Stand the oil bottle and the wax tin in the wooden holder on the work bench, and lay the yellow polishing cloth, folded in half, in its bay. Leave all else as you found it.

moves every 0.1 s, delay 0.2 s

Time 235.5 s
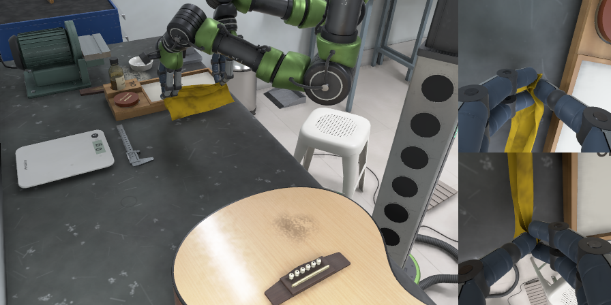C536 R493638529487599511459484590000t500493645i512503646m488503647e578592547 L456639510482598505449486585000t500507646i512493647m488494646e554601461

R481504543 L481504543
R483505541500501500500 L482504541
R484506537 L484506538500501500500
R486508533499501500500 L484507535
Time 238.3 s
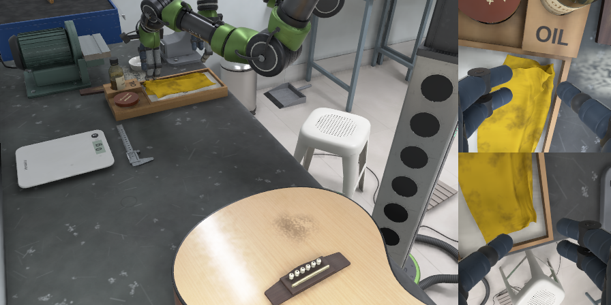C536 R479628560478594525466469589040t500471645i512528646m488528646e569587555 L439638541490599496451499587040t500529646i512472647m488472647e525593480

L511506480484500490500
L508504489489500494500
hold
L502499499498500499500
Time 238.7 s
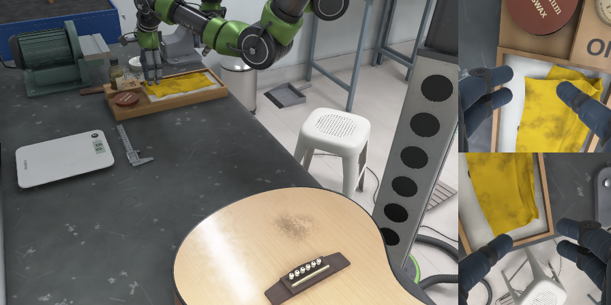C536 R479624558476594525468468589040t500471645i512528646m488528646e571588554 L443640533502597476453522585040t500529646i512472647m488472647e522591483

R502499500
hold
L501501500
L500509501
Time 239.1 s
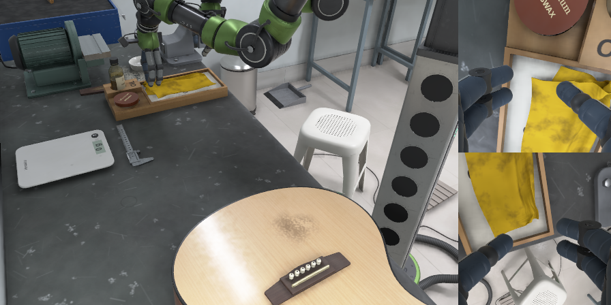C536 R479624558476594525468468589040t500471645i512528646m488528646e571588554 L443640532503596474453524585040t500529646i512472647m488472647e521591484

L499517502
L499520502
L500518501
L501514501501499501500
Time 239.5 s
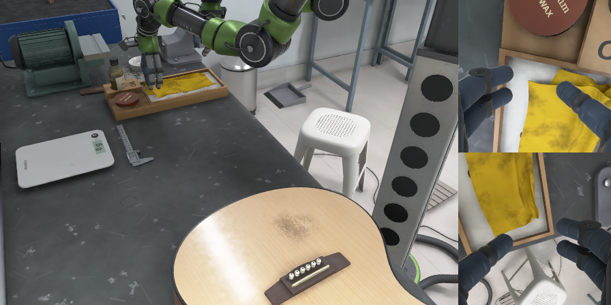C536 R479624558476594525468468589040t500471645i512528646m488528646e571588554 L442646533503596474453525585040t500529646i512472647m488472647e521591484

L501511500
L501506500
L501503500500500500500
hold
